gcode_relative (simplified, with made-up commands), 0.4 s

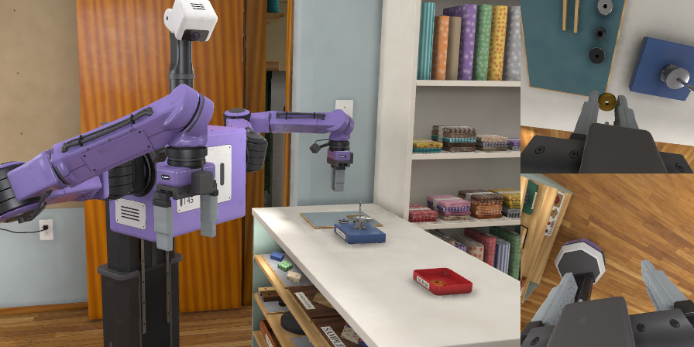R 414 -355 232, 0 0 -100, 0 -100 0, 94. L 158 610 140, 0 0 -100, 75 -67 0, 26. Base. Camera 1087 -1041 506, -59 79 -17, 80 61 1

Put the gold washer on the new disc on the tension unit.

T2 G91 G1 X79.5 Y-39.9 Z7.4 A0.0 B0.0 C0.0 S16.9
